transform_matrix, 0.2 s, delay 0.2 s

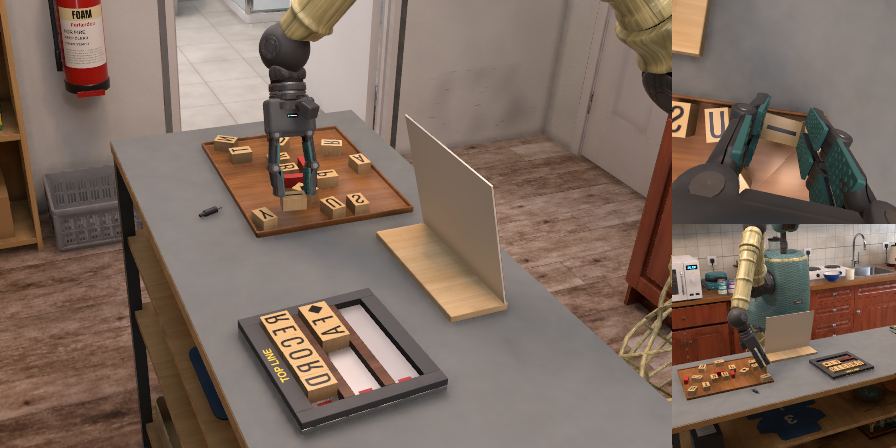R 665 -516 79, 13 40 -91, 95 -30 1, 41. Base. Camera 1303 588 752, -47 -72 -51, -85 53 4
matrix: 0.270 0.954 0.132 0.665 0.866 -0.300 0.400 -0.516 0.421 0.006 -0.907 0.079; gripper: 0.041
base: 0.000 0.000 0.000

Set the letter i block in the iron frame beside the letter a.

matrix: -0.173 0.980 -0.101 0.679 0.889 0.200 0.412 -0.458 0.423 -0.018 -0.906 0.097; gripper: 0.031
